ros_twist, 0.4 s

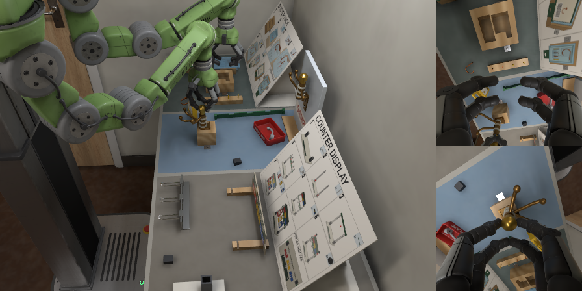R 422 168 149, 1 0 -100, -92 40 -1, 21, tips 18 -18 146, 18 19 146, -18 6 142, -18 -6 142. L 507 377 181, 0 0 -100, 98 -21 0, 32, tips 18 24 130, 18 -24 130, -18 -24 131, -18 24 130. Base. Camera 423 -817 887, 3 72 -69, 100 -5 0

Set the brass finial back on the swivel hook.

right_twist: {linear: {x: 0.022, y: -0.030, z: -0.001}, angular: {x: 0.01, y: 0.00, z: -2.23}}
right_gripper: {position: 0.006}
right_thumb: {thumb_x: 0.000, thumb_y: 0.000, thumb_z: 0.000}
right_index: {index_x: 0.000, index_y: 0.000, index_z: 0.000}
right_middle: {middle_x: 0.000, middle_y: 0.000, middle_z: 0.000}
right_ring: {ring_x: 0.000, ring_y: 0.000, ring_z: 0.000}
left_twist: {linear: {x: 0.000, y: 0.000, z: 0.000}, angular: {x: 0.00, y: 0.00, z: 0.00}}
left_gripper: {position: 0.032}
left_thumb: {thumb_x: 0.000, thumb_y: 0.000, thumb_z: 0.000}
left_index: {index_x: 0.000, index_y: 0.000, index_z: 0.000}
left_middle: {middle_x: 0.000, middle_y: 0.000, middle_z: 0.000}
left_ring: {ring_x: 0.000, ring_y: 0.000, ring_z: 0.000}
cmd_vel: {linear: {x: 0.000, y: 0.000}, angular: {z: 0.000}}
